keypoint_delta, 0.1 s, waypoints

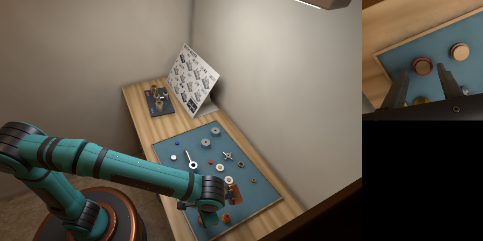R 85 777 233, 0 100 0, -29 0 96, 47. Camera 825, 0 73 69, 100 0 0

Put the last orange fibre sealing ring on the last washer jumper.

R500516500500499500500499500
